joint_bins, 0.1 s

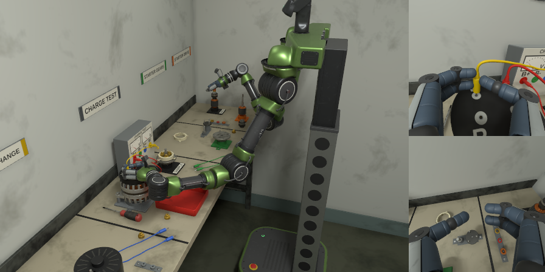R joints 27 9 132 57 -96 77, 581 -327 258, 83 -9 -54, -10 -99 0, 24, tips 0 -21 129, 12 21 131, -12 20 131. L joints 48 25 73 88 -98 6, 650 514 184, 98 -17 -1, -17 -98 -7, 5, tips 0 12 128, 12 -9 130, -12 -11 130. Torso joints 619. Base. Camera -121 1607 964, 32 -84 -44, -94 -35 -2

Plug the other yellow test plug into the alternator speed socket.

128 128 128 128 128 128 50 128 128 128 128 128 128 128 128 128 128 128 128 128 128 128 0 128 128 128 128 128 128 128 128 128 128 128 128 128
